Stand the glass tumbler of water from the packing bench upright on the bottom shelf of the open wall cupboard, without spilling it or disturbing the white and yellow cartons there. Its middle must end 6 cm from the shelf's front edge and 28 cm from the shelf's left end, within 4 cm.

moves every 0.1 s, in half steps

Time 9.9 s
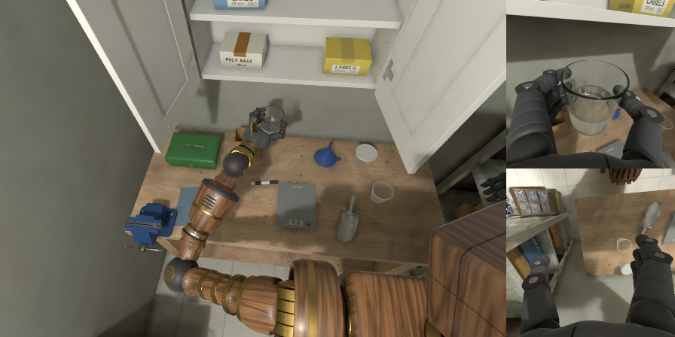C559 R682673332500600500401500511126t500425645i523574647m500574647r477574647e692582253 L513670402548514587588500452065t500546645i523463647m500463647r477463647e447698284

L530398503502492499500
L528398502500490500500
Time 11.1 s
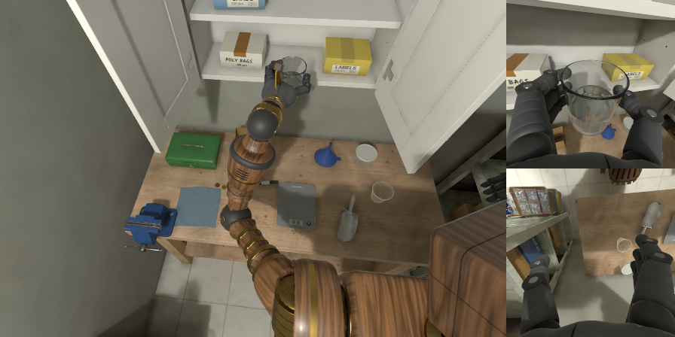C559 R682673332500600500401500511126t500425645i523574647m500574647r477574647e692582253 L524629406536514592593500464065t500546645i523463647m500463647r477463647e482699325

hold
hold
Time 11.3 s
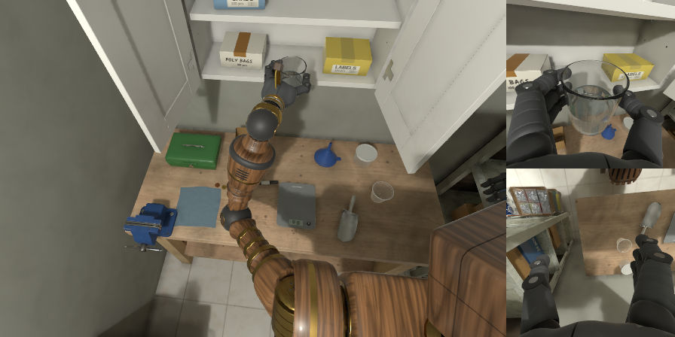C559 R682673332500600500401500511126t500425645i523574647m500574647r477574647e692582253 L524629406536514592593500464065t500546645i523463647m500463647r477463647e482699325

L503498510
L505498520
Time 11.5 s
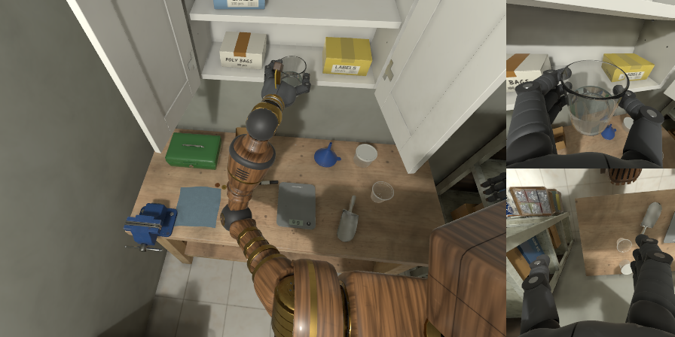C559 R682673332500600500401500511126t500425645i523574647m500574647r477574647e692582253 L524629407536514592593500464065t500546645i523463647m500463647r477463647e483699325

L507498532
L507496543
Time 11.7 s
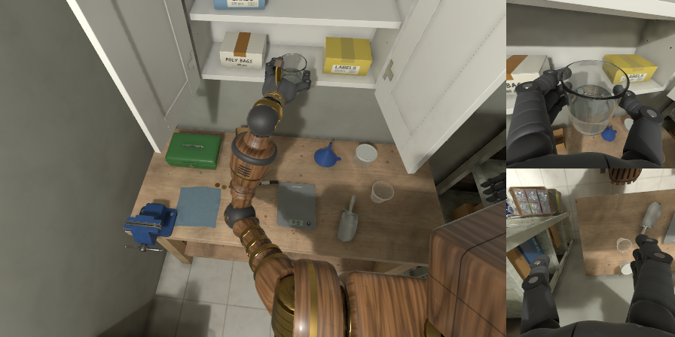C559 R682673332500600500401500511126t500425645i523574647m500574647r477574647e692582253 L525629411536514592593500464065t500546645i523463647m500463647r477463647e487699327

L509496556
L510498562
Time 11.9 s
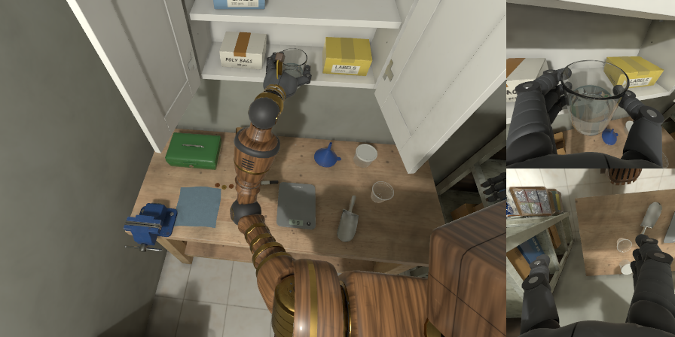C559 R682673332500600500401500511126t500425645i523574647m500574647r477574647e692582253 L526629417536514592593500463065t500546645i523463647m500463647r477463647e491699330

L510500564
L511502561
